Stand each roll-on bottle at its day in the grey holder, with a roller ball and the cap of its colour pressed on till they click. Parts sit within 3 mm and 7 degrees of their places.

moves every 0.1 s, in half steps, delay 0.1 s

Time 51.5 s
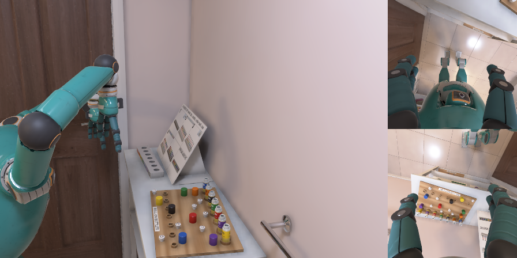C518 R435596508501600500447500585126t500425646i512574647m488574647e408569445 L401627585500600500554500416126t500575645i512426647m488426647e365591647

hold
R498494499e492490500 L500494500
R496480499e477470500 L498480499501500498500e503494497
R496464499501500498500e462444502 L496462499e504484493
R496450499e455430504 L497450497501500498500e501470490
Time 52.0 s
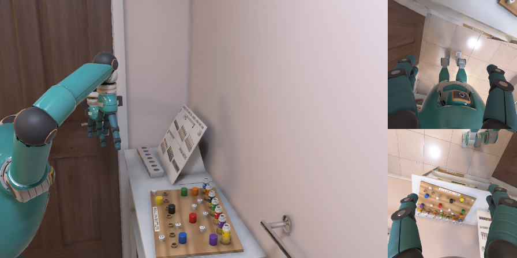C518 R434593508501600500447500585126t500425646i512574647m488574647e406566445 L401624585501600500553500415126t500575645i512426647m488426647e365590647

R495440496502500499500e452424507 L499440498e495456488
R497444497e457428506 L498444499502500499500e491456487
R497454497501500498500e461432505 L498452499e486456490
R499458498501500498500e465434507 L498458499e482456491
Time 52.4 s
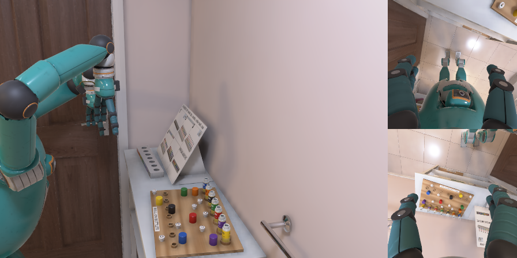C518 R433581507503600501447500585126t500425646i512574647m488574647e396551446 L401611585502600501554500416126t500575645i512426647m488426647e364582644

R498460499e472438504 L500462500e478456490
R498460499e482444503 L500460500e477456487
R502462501e493450502 L500464500e475460485
R506470502499500502500e498454506 L502472501e471466483
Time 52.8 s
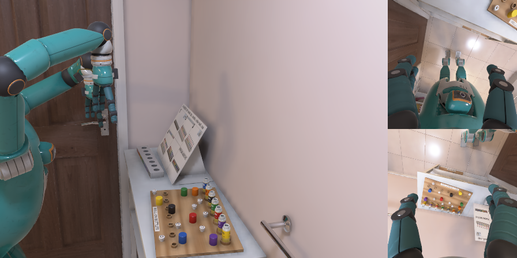C518 R433572507503600501447500585126t500425646i512574647m488574647e390537447 L400602585502600502554500416126t500575645i512426647m488426647e360572642

R509486505e499460510 L505486504498500501500e472476482
R510502507499500504500e507480512 L507504506497500503500e486498490
R509508505e510498507 L505512504
L503508503499500502500
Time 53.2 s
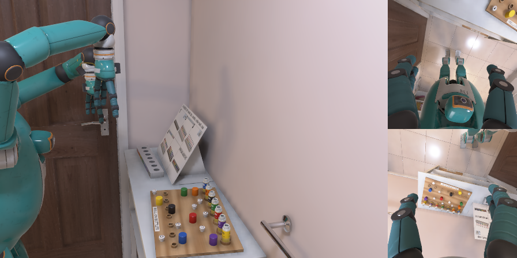C518 R434570508501600500447500585126t500425646i512574647m488574647e390529449 L401600585500600500553500415126t500575645i512426647m488426647e354567638

R501494498501500498500
hold
Rt500504500i500496500m500496500 L497494497
Rt500512500i500488500m500488500 L496482499e493476496
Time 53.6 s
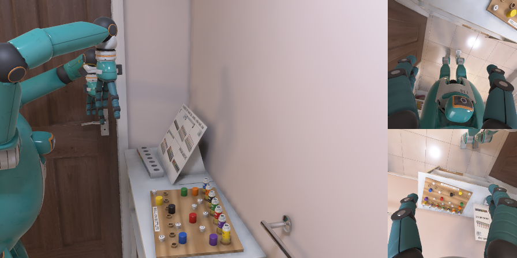C518 R435570508501600500447500585126t500425646i512573647m488573647e391530450 L401600585500600500553500415126t500575645i512426647m488426647e355568639

R500500500i500489500m500489500 L494462498e483452493
Rt500510499i500490499m500490499 L488428499e471422485
Rt500507499i500490499m500490499 L482400497e460402474
R498498499t500506500i500489500m500489500 L480382496e450390463
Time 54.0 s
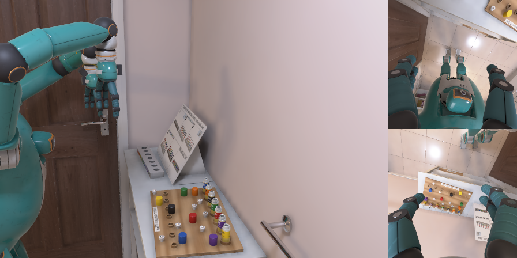C518 R435570508501600500447500585103t500439646i512559647m488559647e391530450 L400590585500600500553500415126t500575645i512426647m488426647e352559637

Rt500506500i500488500m500488500 L480380496e445390451
Rt500507500i500487500m500487500 L482384497e447402445
Rt500508500i500488500m500488500 L482384497e451412438
Rt500508500i500488500m500488500 L484404498e465438446
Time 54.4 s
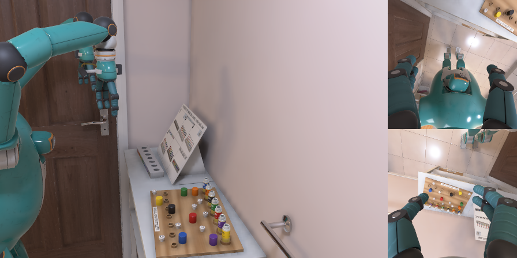C518 R435570508501600500447500585080t500447645i512544646m488544646e391529450 L396564584500600500553500415126t500575645i512426647m488426647e341536627

Rt500508500i500488500m500488500 L485420496e478454452
Rt500509500i500488500m500488500 L490448499e489472468
Rt500509500i500489500m500489500 L494466498
Rt500511500i500495500m500495500 L498484499
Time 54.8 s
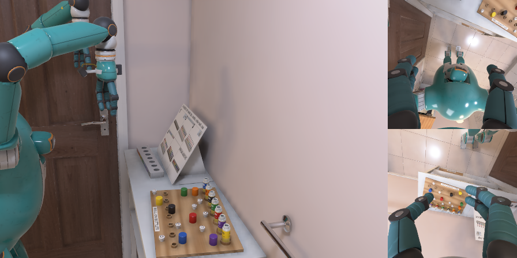C518 R435570508501600500447500585056t500457646i512530647m488530647e391530450 L393549584500600500553500415126t500575645i512426647m488426647e335526617

Rt500512500i500496500m500496500
Rt500512500
Rt500503499i500496499m500496499
Rt500511497i500489497m500489497
